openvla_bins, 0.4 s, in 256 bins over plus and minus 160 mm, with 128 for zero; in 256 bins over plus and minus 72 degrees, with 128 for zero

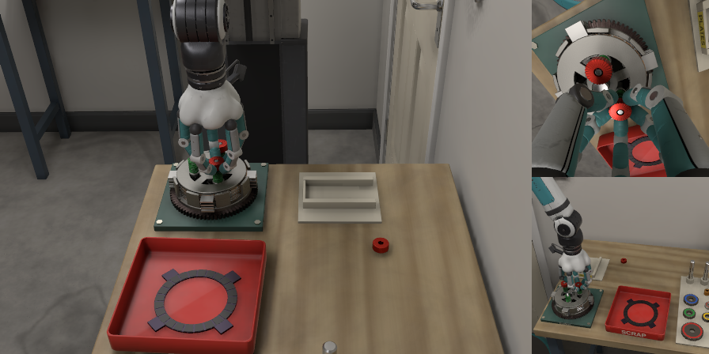R -82 -27 1073, 5 80 60, 16 58 -80, 20, tips 0 -18 147, 17 -6 147, 11 14 147, -10 15 146, -18 -5 147. Base. Camera 1562, -5 -80 -59

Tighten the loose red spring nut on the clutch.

128 128 128 132 193 177 9 128 128 128 128 128 128 127 128 127 127 128 128 128 128 128 128 128 128
